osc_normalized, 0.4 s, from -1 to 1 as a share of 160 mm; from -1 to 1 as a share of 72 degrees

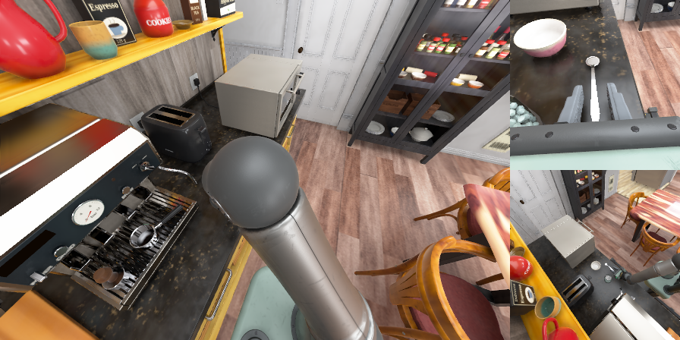R 417 374 948, 87 -1 -50, -1 -100 0, 32. Base. Camera 4 179 1521, 60 24 -76, 37 -93 0

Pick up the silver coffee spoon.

[-0.002, 0.008, -0.056, 0.000, 0.000, 0.000, 0.42, 0.000, 0.000, 0.000]
